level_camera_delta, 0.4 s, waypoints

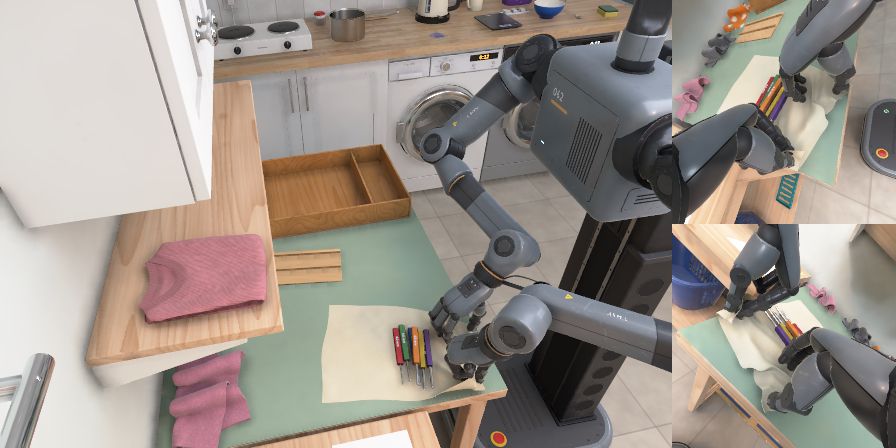R 232 859 646, -3 100 -1, -93 -3 -38, 46, tips 17 15 124, 26 78 125, 6 78 125, -15 79 121. L 235 839 524, 22 97 -11, 83 -24 -51, 0, tips 16 -37 125, 24 -50 125, 6 -49 126, -14 -42 56. Base. Camera 1699, -3 64 77, 100 5 0

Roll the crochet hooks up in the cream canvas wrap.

R500507499500500500501t500500501i500499499m500500500r500500500 L500500500t503478492i499511495m500510495r500500501 B500500500
